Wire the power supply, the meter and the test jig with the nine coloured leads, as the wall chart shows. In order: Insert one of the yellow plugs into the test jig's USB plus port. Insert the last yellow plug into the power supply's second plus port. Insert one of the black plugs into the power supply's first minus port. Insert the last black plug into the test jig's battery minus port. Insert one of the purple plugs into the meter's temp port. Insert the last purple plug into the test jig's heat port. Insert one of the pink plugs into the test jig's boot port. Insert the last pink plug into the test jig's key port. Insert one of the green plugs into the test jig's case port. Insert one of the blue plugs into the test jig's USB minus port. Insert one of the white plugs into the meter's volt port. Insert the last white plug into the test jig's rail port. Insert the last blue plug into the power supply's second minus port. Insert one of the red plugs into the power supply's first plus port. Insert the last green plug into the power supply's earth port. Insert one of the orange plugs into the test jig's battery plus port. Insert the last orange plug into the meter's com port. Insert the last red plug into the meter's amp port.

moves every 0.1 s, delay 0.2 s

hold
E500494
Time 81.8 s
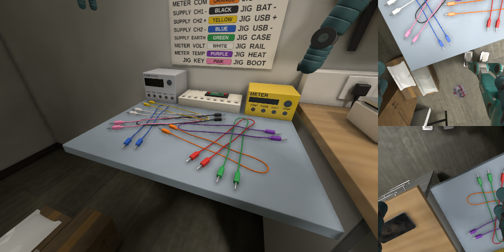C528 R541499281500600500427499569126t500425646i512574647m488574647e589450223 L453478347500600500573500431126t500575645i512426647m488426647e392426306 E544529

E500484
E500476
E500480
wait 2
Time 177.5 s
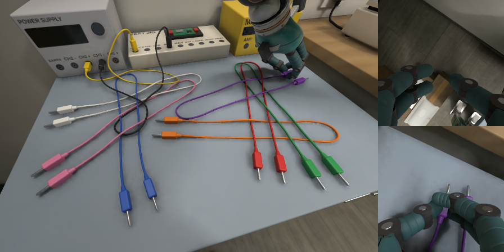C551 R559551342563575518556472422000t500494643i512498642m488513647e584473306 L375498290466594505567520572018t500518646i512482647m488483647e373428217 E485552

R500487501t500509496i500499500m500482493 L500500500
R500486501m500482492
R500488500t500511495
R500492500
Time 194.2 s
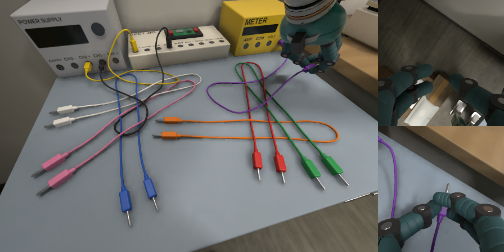C551 R564542334560575528567472431000t500492644i512499643m488513648e596469302 L375498290466594505567520572018t500518646i512482647m488483647e373428217 E485552

R494470504489483494500
R491464507484476492500
R488462510481472490500e490463505
R486464511480470489500t500512494i500497498m500480491e486463505
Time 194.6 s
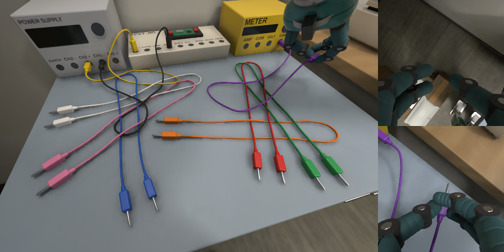C551 R563535335559575529574463444000t500492644i512499643m488513648e596463303 L375498290466594505567520572018t500518646i512482647m488483647e373428217 E485552

R483468513480469488500t500515492i500494497m500478489
R481475514479468487500t500518490i500492495m500475487
R479483516479468486500t500521488i500490494m500473486
R478489517479467485500t500523486i500488493m500471484
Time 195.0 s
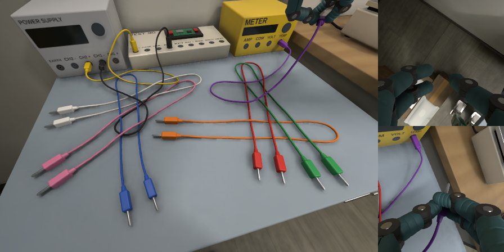C551 R557520340558575534580441493000t500492644i512499642m488512647e592450304 L375498290466594505567520572018t500518646i512482647m488483647e373428217 E485552

R478495517479467485500t500526484i500487492m500468482
R477497517479467485500t500525484
R477499517479468484500t500525484
R476499518480468484500i500487492
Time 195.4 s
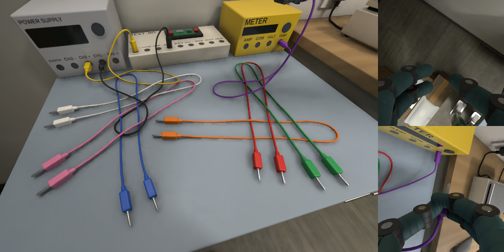C551 R548514347556573538556432547000t500493644i512497641m488512647e583445307 L375498290466594505567520572018t500518646i512482647m488483647e373428217 E485552

R477501518480468483500
R477501517480468483500
R477503517480467482500
R478504516480468482500
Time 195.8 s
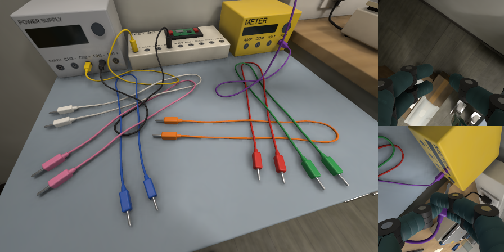C551 R537514355555572542509444583000t500494643i512496641m488512647e572444309 L375498290466594505567520572018t500518646i512482647m488483647e373428217 E485552

R479507515480468481500
R480510515481468481500
R482514514481469480500t500525485m500467481
R484518512481470480500
